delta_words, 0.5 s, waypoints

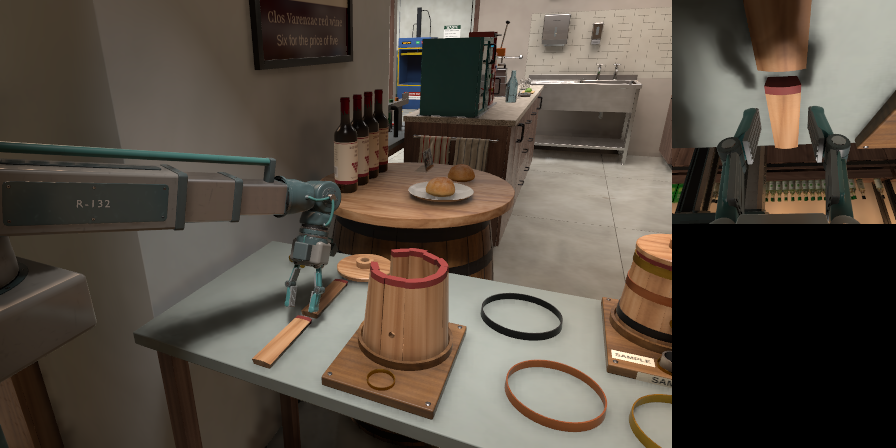R -84 504 853, -18 91 -38, 90 0 -44, 44. Base. Camera 557, -1 36 93, 100 2 0

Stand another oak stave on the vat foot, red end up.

R down 30 B500500500
